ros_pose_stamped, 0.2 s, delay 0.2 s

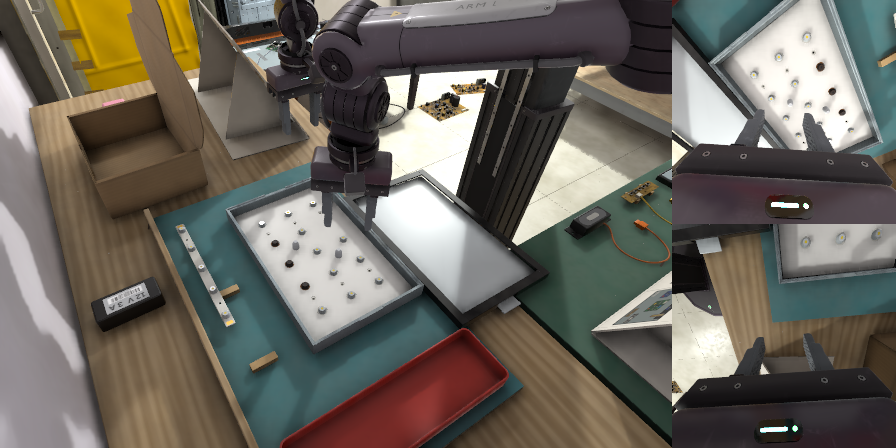R 412 -91 120, 0 0 -100, 99 11 0, 52. L 447 193 117, 1 0 -100, 85 -52 1, 52. Base. Camera 680 616 593, -31 -63 -71, -90 43 2
right_pose: {position: {x: 0.4118, y: -0.0907, z: 0.1199}, orientation: {x: 0.668, y: 0.744, z: 0.000, w: 0.002}}
right_gripper: {position: 0.0523}
left_pose: {position: {x: 0.4473, y: 0.1934, z: 0.1169}, orientation: {x: 0.872, y: 0.490, z: 0.004, w: 0.003}}
left_gripper: {position: 0.0523}
base: {forward: 0.0000, left: 0.0000, turn_left: 0.000}

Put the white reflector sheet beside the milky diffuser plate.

right_pose: {position: {x: 0.4124, y: -0.0915, z: 0.1198}, orientation: {x: 0.669, y: 0.744, z: 0.000, w: 0.002}}
left_pose: {position: {x: 0.4850, y: 0.1553, z: 0.1188}, orientation: {x: 0.900, y: 0.435, z: -0.002, w: -0.002}}
